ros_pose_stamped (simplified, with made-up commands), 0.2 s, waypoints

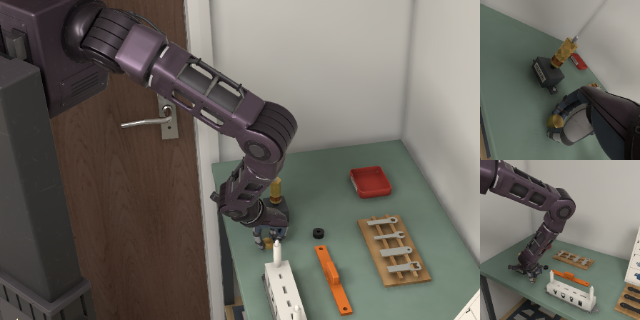R 308 -305 872, 0 1 -100, 97 -23 0, 18, tips 13 21 105, 20 51 105, 5 51 105, -9 36 47, -18 35 43. Base. Camera -754 -1163 2041, 62 54 -57, 64 -77 -4
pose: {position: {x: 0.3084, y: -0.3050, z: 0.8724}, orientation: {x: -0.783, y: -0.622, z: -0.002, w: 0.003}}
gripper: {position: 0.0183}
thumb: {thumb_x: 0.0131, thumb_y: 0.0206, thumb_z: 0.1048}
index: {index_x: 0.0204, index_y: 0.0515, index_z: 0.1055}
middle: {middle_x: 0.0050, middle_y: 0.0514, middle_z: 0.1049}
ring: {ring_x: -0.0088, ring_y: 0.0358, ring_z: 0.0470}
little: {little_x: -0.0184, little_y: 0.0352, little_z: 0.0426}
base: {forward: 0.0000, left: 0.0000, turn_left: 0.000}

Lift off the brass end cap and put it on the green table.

pose: {position: {x: 0.3088, y: -0.3049, z: 0.8735}, orientation: {x: -0.782, y: -0.623, z: -0.001, w: 0.003}}
gripper: {position: 0.0279}
thumb: {thumb_x: 0.0129, thumb_y: 0.0143, thumb_z: 0.1048}
index: {index_x: 0.0203, index_y: 0.0573, index_z: 0.1055}
middle: {middle_x: 0.0050, middle_y: 0.0572, middle_z: 0.1049}
ring: {ring_x: -0.0090, ring_y: 0.0360, ring_z: 0.0469}
little: {little_x: -0.0181, little_y: 0.0352, little_z: 0.0426}
base: {forward: 0.0000, left: 0.0000, turn_left: 0.001}
